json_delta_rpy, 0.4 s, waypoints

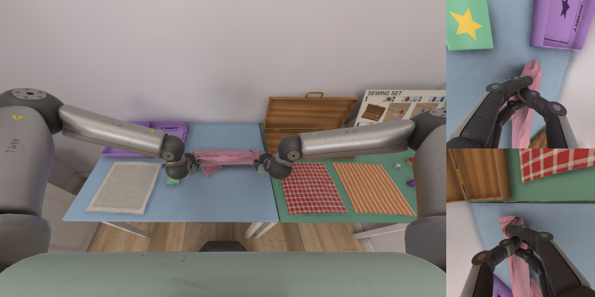R 516 -180 845, 59 0 -80, -80 0 -59, 0, tips 0 -10 143, 23 -12 140, 0 7 149, -23 -6 143. L 514 143 848, 60 0 -80, 80 -1 60, 0, tips 0 7 144, 23 10 141, 0 -9 149, -23 5 144. Base. Head 0 52. Camera 130 -1 1445, 62 0 -79, 0 -100 0

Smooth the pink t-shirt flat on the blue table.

{"right": {"position": {"x": 25.2, "y": 0.4, "z": 24.2}, "rotation": {"roll": 0.0, "pitch": 6.5, "yaw": 0.1}, "thumb": {"thumb_x": 0.0, "thumb_y": 20.4, "thumb_z": -11.8}, "index": {"index_x": 0.0, "index_y": -1.0, "index_z": -0.9}, "middle": {"middle_x": 0.0, "middle_y": -20.3, "middle_z": -9.9}, "ring": {"ring_x": 0.0, "ring_y": -6.7, "ring_z": -4.2}}, "left": {"position": {"x": 24.2, "y": 1.6, "z": 23.4}, "rotation": {"roll": 0.0, "pitch": 6.6, "yaw": 0.2}, "thumb": {"thumb_x": 0.0, "thumb_y": -21.5, "thumb_z": -12.9}, "index": {"index_x": 0.0, "index_y": 1.1, "index_z": -1.1}, "middle": {"middle_x": 0.0, "middle_y": 20.9, "middle_z": -9.7}, "ring": {"ring_x": 0.0, "ring_y": 7.3, "ring_z": -4.6}}, "base": {"forward": 0.1, "left": -0.5, "turn_left": 0.0}}
